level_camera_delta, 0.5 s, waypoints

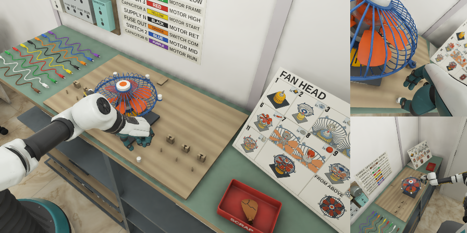R -107 655 503, 1 100 -7, 85 3 52, 25, tips 15 27 124, 24 66 126, 7 67 126, -10 40 66, -21 39 60. Base. Camera 731, 1 72 69, 100 -1 0

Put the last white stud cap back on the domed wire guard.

R503530483509496501499t500502499i500498499m500498500r500500500l501500499 B500500500
